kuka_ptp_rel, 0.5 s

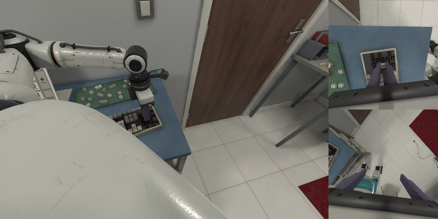R joints 160 40 -116 100 -36 106 -125, 315 -200 1265, 0 0 -100, 0 -100 0, 128. L joints 80 81 -89 126 84 -85 21, 342 345 895, 0 0 -100, -42 -91 0, 17. Torso joints 372. Base. Head 41 49. Camera 129 52 1338, 50 44 -75, 66 -75 0

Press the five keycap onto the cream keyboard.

L: PTP_REL {A1 -0.68, A2 -0.25, A3 -0.43, A4 -0.26, A5 -0.77, A6 0.80, A7 0.07}
L: GRIP(32.4)
